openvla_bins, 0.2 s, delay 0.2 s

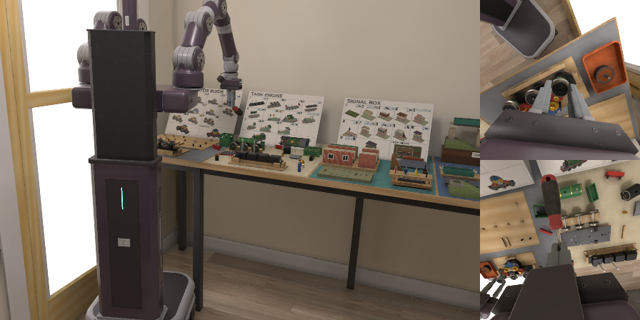R -43 -274 2093, 0 95 32, 92 12 -36, 5. L -446 -123 2070, -3 97 25, -49 -23 84, 33. Base. Camera 507, 3 -97 -26

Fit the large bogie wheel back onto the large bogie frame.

128 128 128 128 128 128 0 128 130 129 128 128 128 64 128 128 128
